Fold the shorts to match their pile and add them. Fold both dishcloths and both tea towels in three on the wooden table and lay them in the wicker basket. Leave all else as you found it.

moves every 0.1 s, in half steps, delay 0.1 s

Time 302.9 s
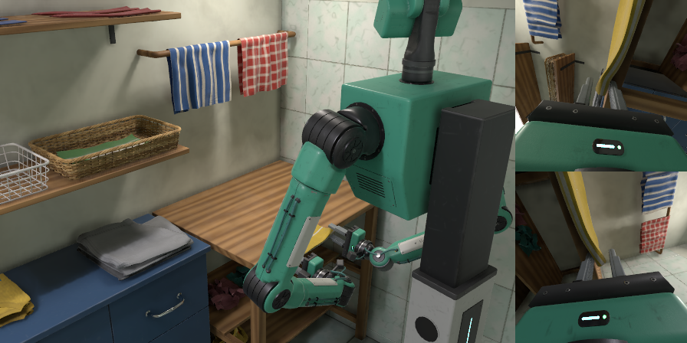C523 R561723641428487568509401491024e679683593 L519723597428487568490599509024e503685502

R498502499498502499492 L503502497498500499492
R498504499498502499500 L501504498498500499500
R498504499497500497492 L500504500497500497492
R500504500 L500504500
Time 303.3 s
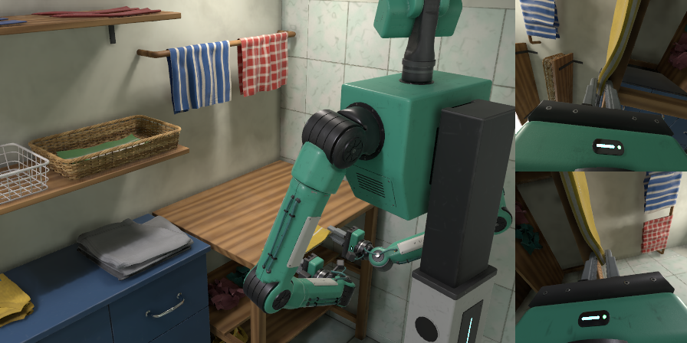C523 R561724641428489569508401492008e679683592 L520724597428489568492599507007e503685502

R500504500498500499500 L500504497498500499495
R500504500500500497500 L501504498500500497500
R500502500498500496500 L500502500498500496500
R500500500498500499500 L500500500498500499500
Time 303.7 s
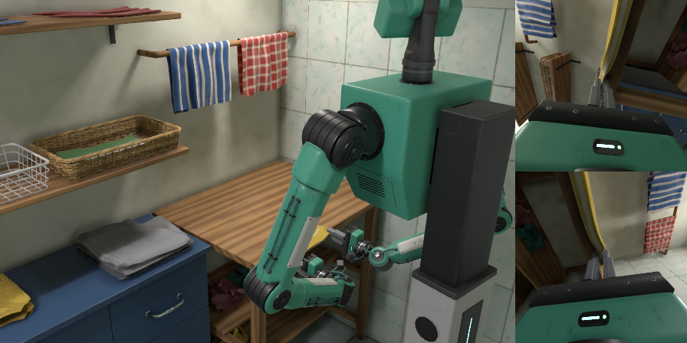C523 R561725642428491569506400494008e679683592 L519725597428491568494600506004e503685501

hold
hold
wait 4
R501492498e500494497 L501494498e497492503
R501482498e500484497 L501482498e497482503
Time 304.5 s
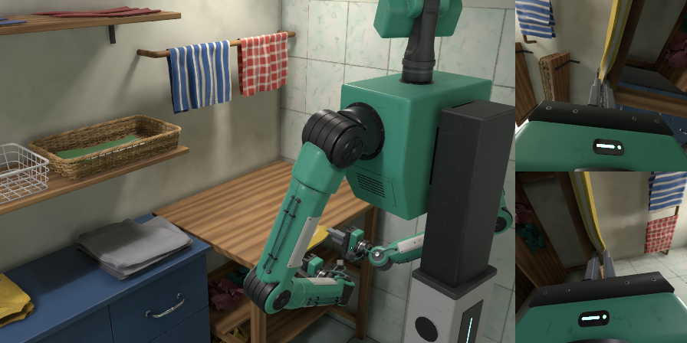C523 R561725642428491569506400494008e679683592 L519725597428491568493600506004e503684502

R500470497e498472499 L500470497e497470500
R500460497e500462500 L500460497e498462499
R501452498e503458500 L501452498e498458499
R501450498e504458498 L501450498e497458497
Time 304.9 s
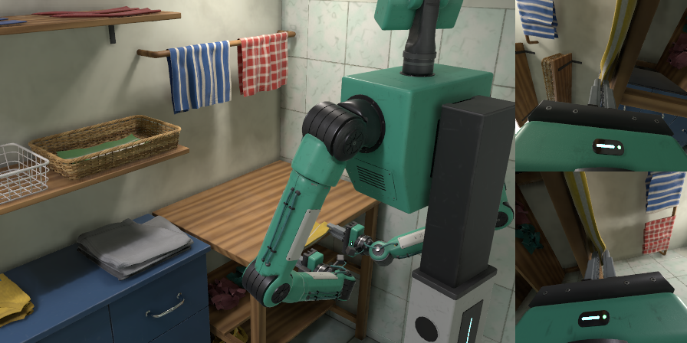C523 R560718642428491569506400494008e679675592 L519717597428491569494600506004e502677502

R500452500e503458500 L498452499e497458497
R500454500e500458500 L498456499e498458499
R501456498e500458500 L501458498e500458500
R501458498e500458500 L503458500e500458500
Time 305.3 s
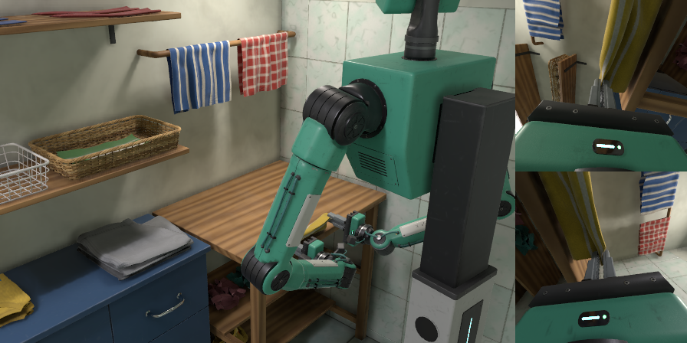C523 R560708642428491569506400494008e680666591 L519707597428491568493600506004e502667501

R501456498e500458500 L501456498e500458500
R501456498e500458500 L501456498e500458500
R501458498e500458500 L501458498e500458500
R501460498e499460502 L501460498e500458500
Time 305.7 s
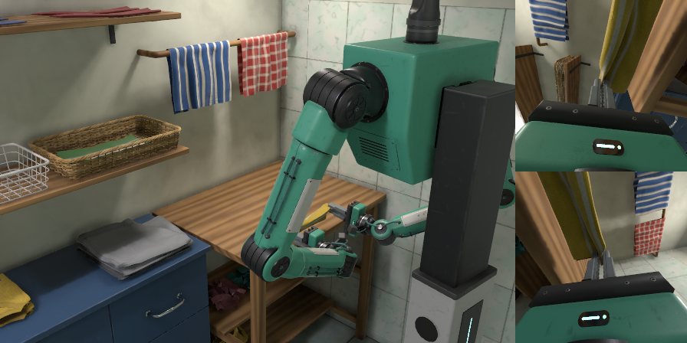C523 R561698642428491569506400494008e680656591 L519698597428491568493600506004e502658501

R500460497e499460502 L501460498e500460500
R500458497e500460500 L501458498e500460500
R501458498e500460500 L500458497e500460500
R501458498e500460500 L500460497e500460500
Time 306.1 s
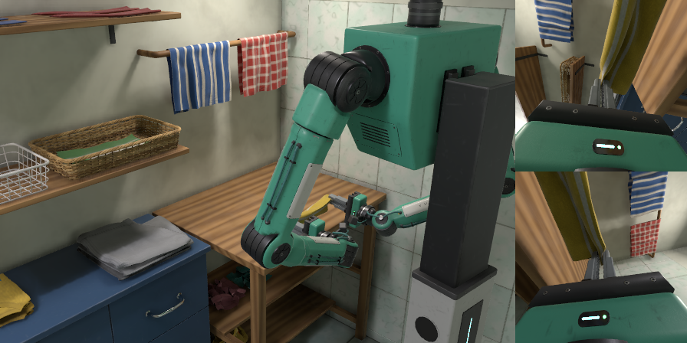C523 R560689642428491569506400494008e680648591 L519689597428491569493600506004e502649501

R501460498e499460502 L501462498e500460500
R501464498e496460502 L501464498e502460501
R501472498e493464502 L501472498e505462504
R500484500e494478501 L501484498e503478503
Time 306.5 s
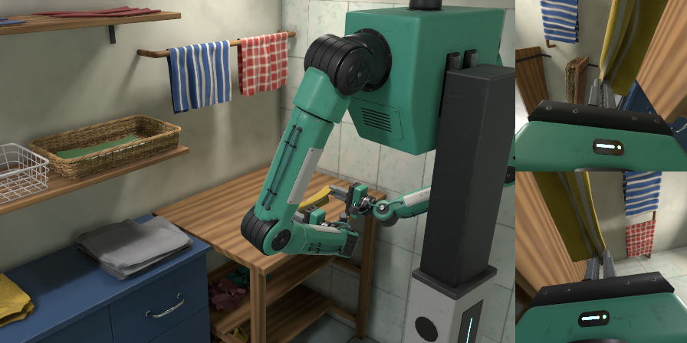C523 R561681642428491569506400494008e679639592 L519681597428491569494600506004e502641502

hold
hold
hold
hold
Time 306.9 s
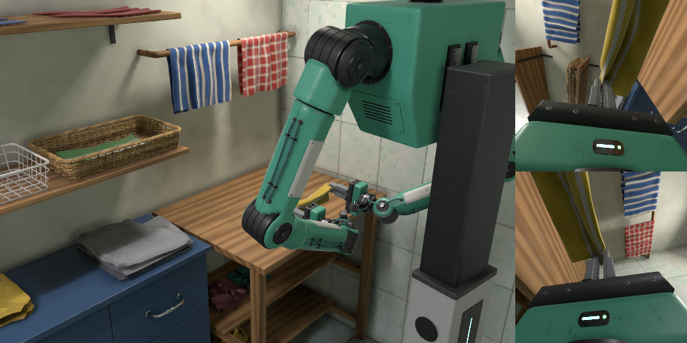C523 R560680642428491569506400494008e679638592 L519680597428491569494600506004e503640502

hold
hold
hold
hold
